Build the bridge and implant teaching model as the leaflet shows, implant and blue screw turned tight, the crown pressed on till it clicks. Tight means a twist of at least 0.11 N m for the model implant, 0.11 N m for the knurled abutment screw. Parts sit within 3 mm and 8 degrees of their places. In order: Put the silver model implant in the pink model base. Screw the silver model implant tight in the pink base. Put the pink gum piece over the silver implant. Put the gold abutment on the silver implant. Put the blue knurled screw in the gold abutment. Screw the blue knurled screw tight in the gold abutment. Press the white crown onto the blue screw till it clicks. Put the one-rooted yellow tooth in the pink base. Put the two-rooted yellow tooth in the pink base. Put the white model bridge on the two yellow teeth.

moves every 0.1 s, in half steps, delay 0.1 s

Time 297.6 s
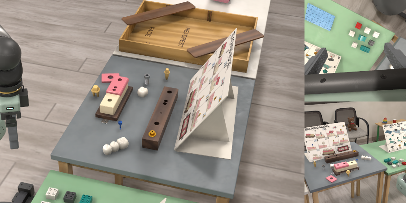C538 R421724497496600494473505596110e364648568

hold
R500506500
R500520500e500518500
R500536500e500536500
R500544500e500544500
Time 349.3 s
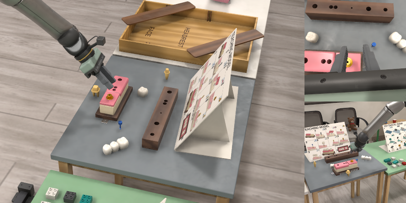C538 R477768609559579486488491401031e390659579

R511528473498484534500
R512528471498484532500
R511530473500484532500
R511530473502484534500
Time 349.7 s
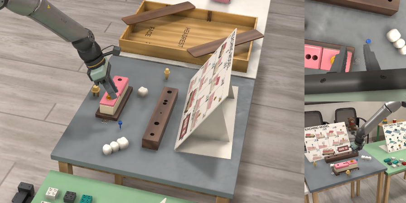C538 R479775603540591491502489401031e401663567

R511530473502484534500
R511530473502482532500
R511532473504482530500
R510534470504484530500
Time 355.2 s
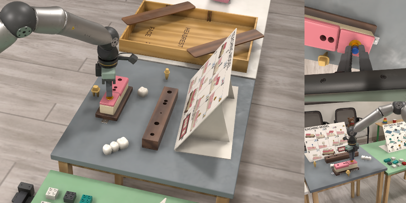C538 R473781616500600500487500401012e415676564

R500506500500610500500
R502506500500608500500
R502506500500608500500
R502506500500610500500
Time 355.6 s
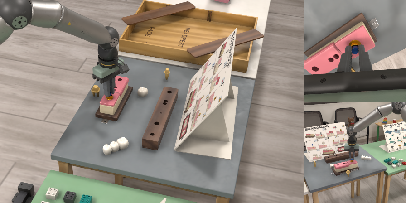C538 R473781616500600500419500442012e412674570

R502506500500610500500
R502506500498610502500
R502506500500610502500
R500506500500610500500e489500525
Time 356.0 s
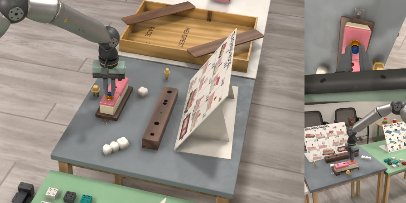C538 R473781616499600500402499520012e408673577

R500506500498608500500
R500506500500608500500
R500506500500610500500
R500506500500610500500
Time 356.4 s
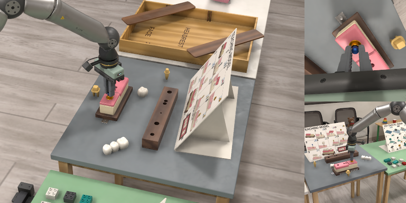C538 R473781616500600500448500585012e405673583

R500506500500610500500
R500506500500610500500
R500506500500608502500
R500506500500608502500
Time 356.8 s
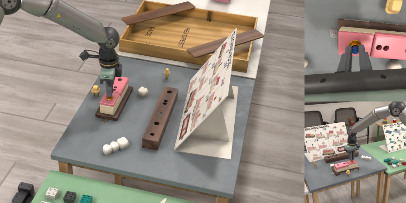C538 R473781616500600501527499596012e401674590

R500506500500610500500
R500506500500610500500
R500506500500610500500
R500506500498608500500
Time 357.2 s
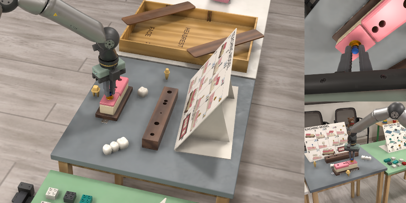C538 R473781616500600501589500545012e397676597

R500506500498608500500
R500506500500610500500
R500506502500610500500
R500506502500610500500
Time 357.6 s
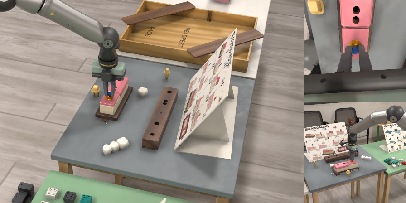C538 R473781616500600500594500466012e394680604

R500506502500610500500
R500506502500608500500
R500506502500602500500
R500506502500564500500
